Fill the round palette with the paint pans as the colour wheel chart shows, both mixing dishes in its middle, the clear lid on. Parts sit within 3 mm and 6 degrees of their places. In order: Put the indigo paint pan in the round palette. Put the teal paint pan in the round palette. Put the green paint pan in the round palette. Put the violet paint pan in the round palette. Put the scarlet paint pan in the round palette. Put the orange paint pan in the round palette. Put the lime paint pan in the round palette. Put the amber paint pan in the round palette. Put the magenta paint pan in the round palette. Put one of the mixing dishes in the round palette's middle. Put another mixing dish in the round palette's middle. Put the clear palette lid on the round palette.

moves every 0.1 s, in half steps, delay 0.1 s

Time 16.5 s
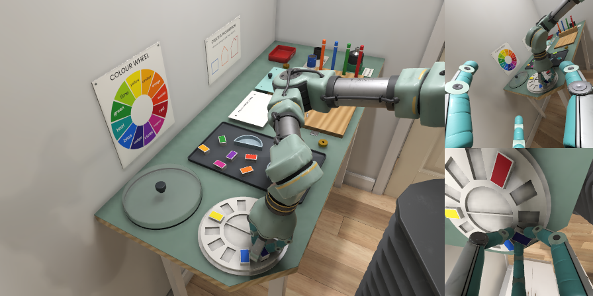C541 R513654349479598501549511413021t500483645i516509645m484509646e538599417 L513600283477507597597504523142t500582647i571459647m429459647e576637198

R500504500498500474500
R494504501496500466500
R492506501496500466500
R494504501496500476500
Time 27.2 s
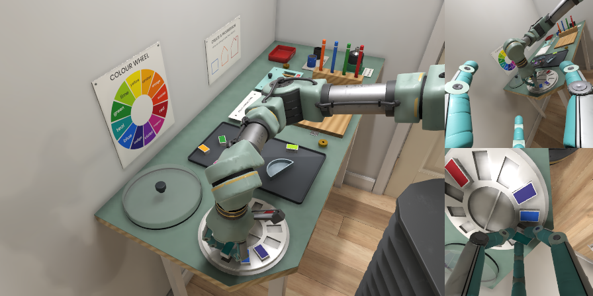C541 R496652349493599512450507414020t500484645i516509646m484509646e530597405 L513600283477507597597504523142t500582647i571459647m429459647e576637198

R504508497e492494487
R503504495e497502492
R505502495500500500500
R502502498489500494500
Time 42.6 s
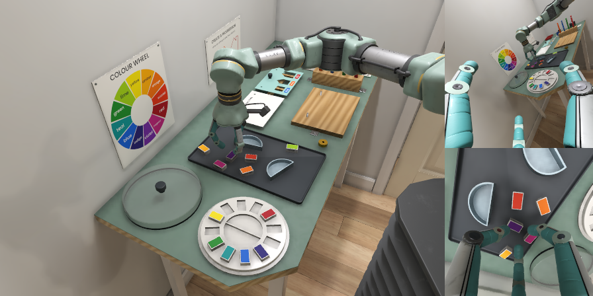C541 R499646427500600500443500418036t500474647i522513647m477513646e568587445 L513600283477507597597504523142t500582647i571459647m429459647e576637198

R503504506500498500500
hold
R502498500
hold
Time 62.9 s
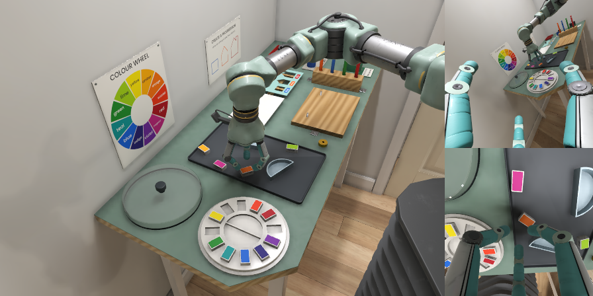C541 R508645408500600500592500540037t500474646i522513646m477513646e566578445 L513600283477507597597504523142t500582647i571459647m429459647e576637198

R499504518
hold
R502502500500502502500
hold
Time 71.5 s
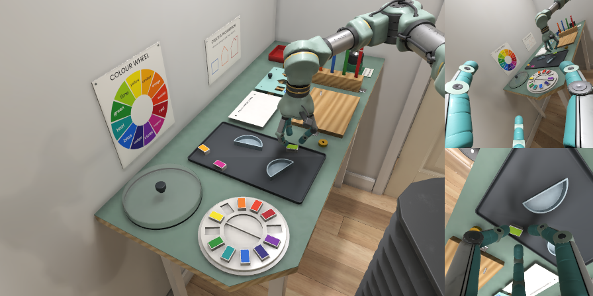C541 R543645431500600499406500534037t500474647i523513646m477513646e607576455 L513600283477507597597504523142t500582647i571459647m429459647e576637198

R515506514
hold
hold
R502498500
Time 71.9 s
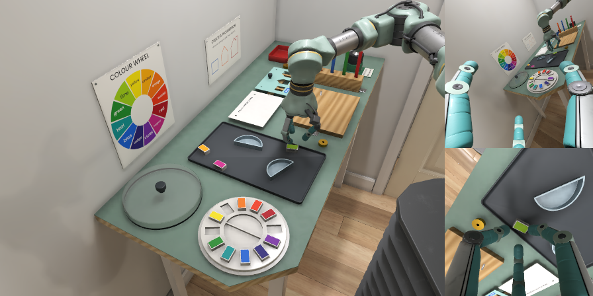C541 R545646434500600500404500527037t500474647i523513646m477513646e611577455 L513600283477507597597504523142t500582647i571459647m429459647e576637198

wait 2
R502514498
R502530498
R503544495
R504548497t500504500i497499500m503499500
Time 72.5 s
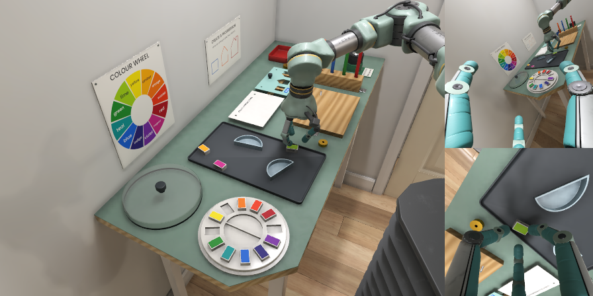C541 R545649434500600500404500527037t500474647i523513646m477513646e611577455 L513600283477507597597504523142t500582647i571459647m429459647e576637198

R502538498t500503499i497499499m503499499
R502526498t500506498i493496498m507496498
R500514498t500501500i499500500m500500501
R500506498t500503499i497498499m503499499
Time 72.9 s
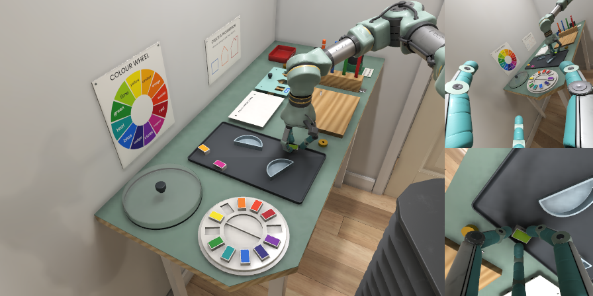C541 R545655434500600500404500527027t500478645i519511645m481510645e610577455 L513600283477507597597504523142t500582647i571459647m429459647e576637198

R500502498t500499501i501500501m499501501
Rt500501500i498499500m503499499
Rt500498501i501501501m499501501
Rt500502499i498499499m502499499
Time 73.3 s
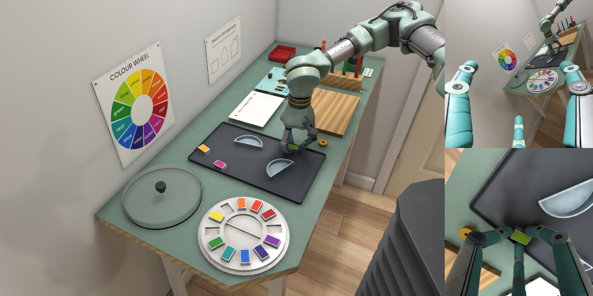C541 R545656434500600500404500527027t500479646i518511646m482511646e609577455 L513600283477507597597504523142t500582647i571459647m429459647e576637198

Rt500505498i494496497m506496497
Rt500508497i491494496m509494496
hold
Ri492496497m508496497
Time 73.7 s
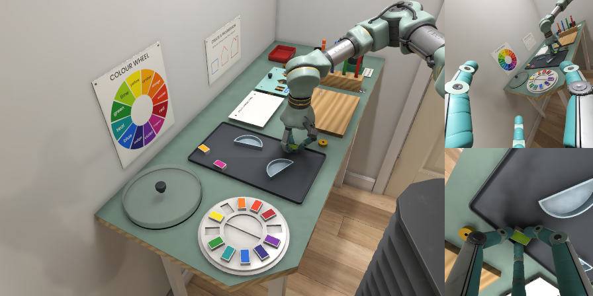C541 R545656434500600500404500527022t500481645i517509645m484509645e609577455 L513600283477507597597504523142t500582647i571459647m429459647e576637198

Ri492497497
hold
hold
R502478498
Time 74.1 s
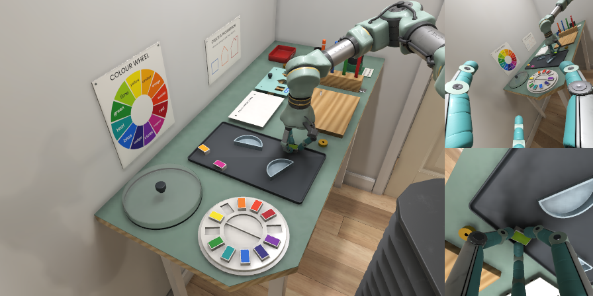C541 R545656434500600500404500527021t500482645i516509645m484509645e609577455 L513600283477507597597504523142t500582647i571459647m429459647e576637198

R501460496
R494446487500498500500
R481442475
R464448453502494500500
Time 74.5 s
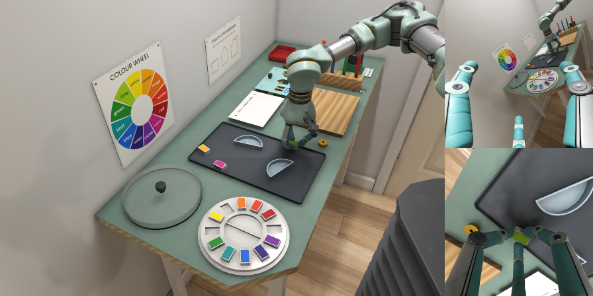C541 R545651433500600500404500527021t500482645i516509645m484509645e610577455 L513600283477507597597504523142t500582647i571459647m429459647e576637198

R446458434502492500500
R430472412504490497500
R420484398504488497500e361474479 Le500500500
R412492387504488497500m509497496
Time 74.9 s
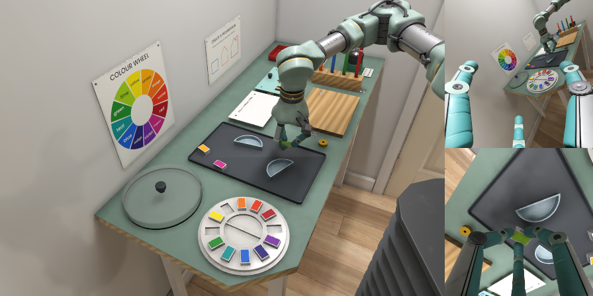C541 R536645423501600501403500523021t500482645i516509645m484509645e600576455 L513600283477507597597504523142t500582647i571459647m429459647e576637198

R410494386504488497500
R409496384502488498500
R409496384502488498500
R407496382502486500500i491497496
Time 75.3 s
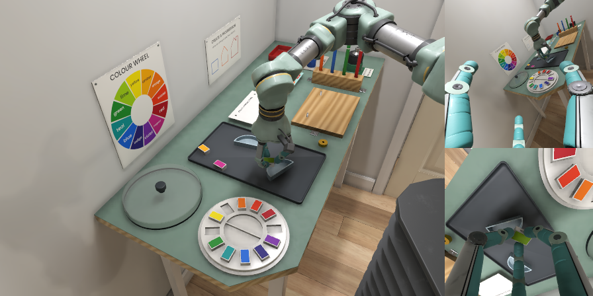C541 R522645406502600503401502516021t500482645i517509645m484509645e576572450 L513600283477507597597504523142t500582647i571459647m429459647e576637198

R407498382502486500500
R407496382502486500500
R409498382502488498500
R409498384502488498500
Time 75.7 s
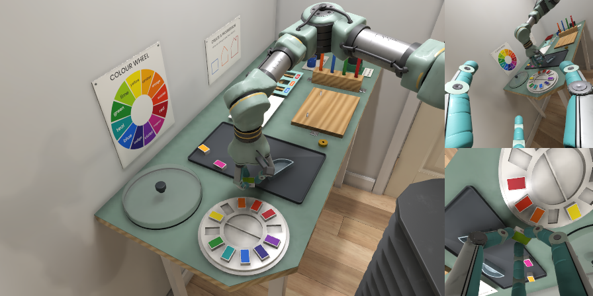C541 R507645389503600505400503509021t500482645i516509645m484509645e555570438 L513600283477507597597504523142t500582647i571459647m429459647e576637198

R410498386502488498500m509497496
R417500394502488500500
R427502405502488500500
R443506427502492500500
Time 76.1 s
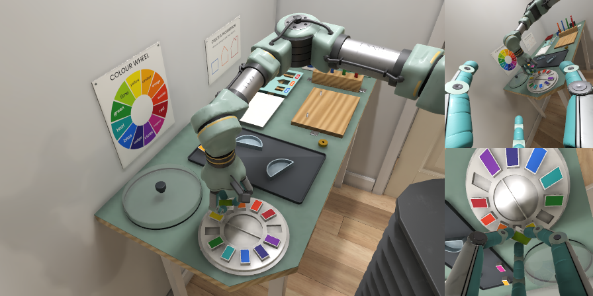C541 R494645372505600506400504503021t500482645i516509645m484509645e538570421 L513600283477507597597504523142t500582647i571459647m429459647e576637198

R460508446502494500500
R477512470
R489516486
R497516496
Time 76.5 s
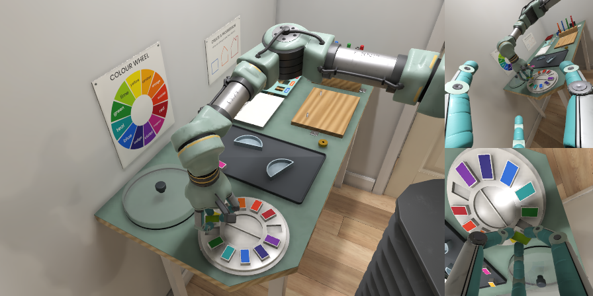C541 R487647363505600507400505500021t500482645i516509645m484509645e530571410 L513600282477507597597504523142t500582647i571459647m429459647e576637198

R500512500
hold
R502502500
Ri491498496
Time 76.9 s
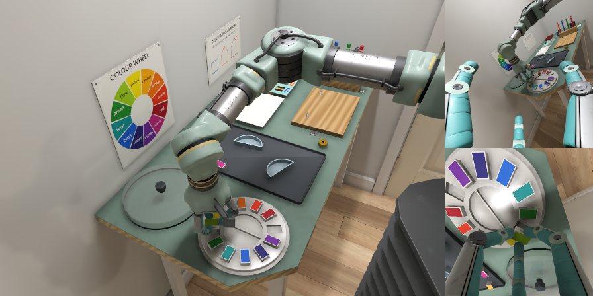C541 R487649363505600507400505500021t500482645i516509645m484509645e530572409 L513600283477507597597504523142t500582647i571459647m429459647e576637198

hold
hold
R502508500504500497500i491497496
R500518500509500492500m509498496
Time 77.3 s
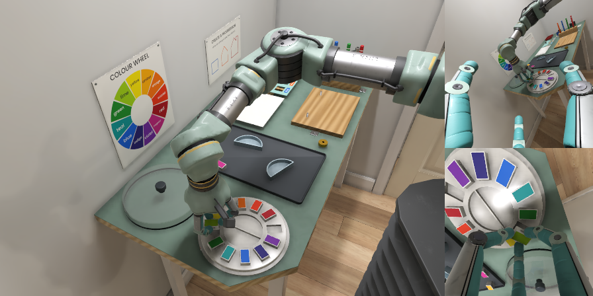C541 R487649363505600507400505500021t500482645i516510645m484509645e529572409 L513600282477507597597504523142t500582647i571459647m429459647e576637198

R500522498514500489500t500504499
R499520496516500489500
R499514496515500491500m509497496
hold
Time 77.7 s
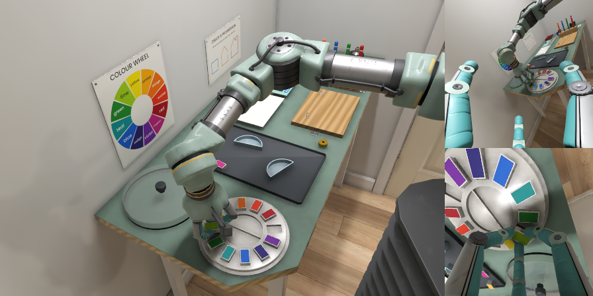C541 R487653363510599514400510500021t500482645i516510645m484510645e527573405 L513600282477507597597504523142t500582647i571459647m429459647e576637198

R499504496
R497502496498500502500
R500502500489500508500
R503504506478500516500
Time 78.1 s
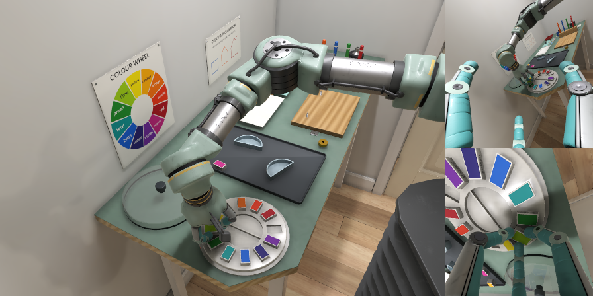C541 R486654362511598517401511500021t500482645i516509645m484509645e525573401 L513600282477507597597504523142t500582647i571459647m429459647e576637198

R506506509473500519500
R508506509471500521500
R505504507
R505500505487500508500
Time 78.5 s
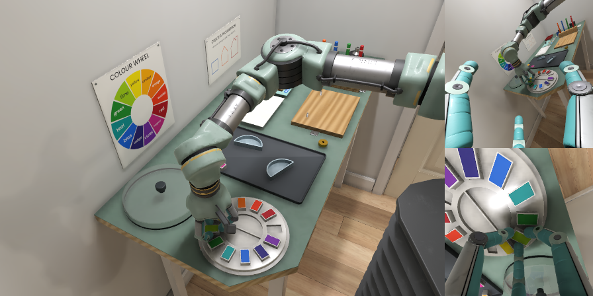C541 R486655363502600504400502499021t500482645i516509645m484509645e530576410 L513600283477507597597504523142t500582647i571459647m429459647e576637198

R502498502
hold
hold
hold
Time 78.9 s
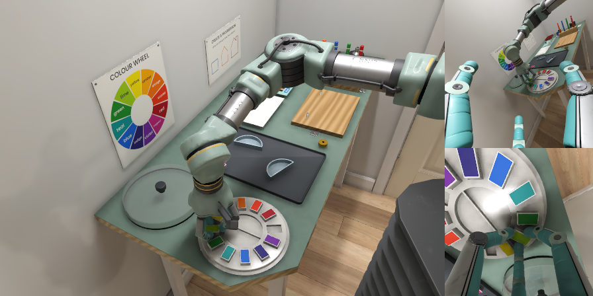C541 R487655363500600500400500500021t500482645i516509645m484509645e532577414 L513600282477507597597504523142t500582647i571459647m429459647e576637198

Rt500503498i493498497m507498497
R502496500t500501499i498499499m503499499
R502494500t500499500i501500500m499500500
R502490500t500498500i502501500m498501500
R502478500i501501500
